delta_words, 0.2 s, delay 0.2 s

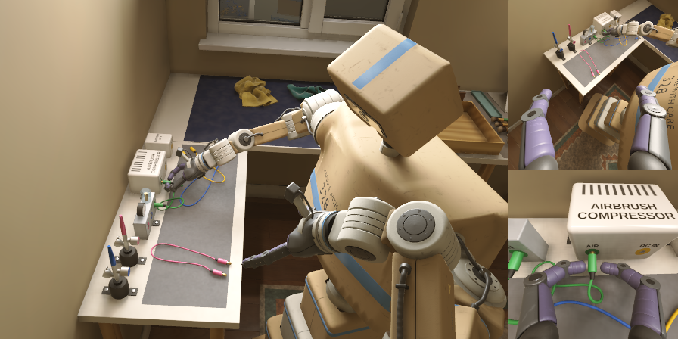R -237 914 1040, -78 62 6, 7 0 100, 19, tips 0 -18 130, 0 18 130. L 74 556 502, -41 71 57, 69 -18 71, 126, tips 0 75 146, 0 -74 147. Base. Camera 945, 4 63 78, 100 -6 0

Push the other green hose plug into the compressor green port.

R right 15 down 4 near 1 tipaway 0 close 1t500500499i500499500 L right 0 tipaway 0
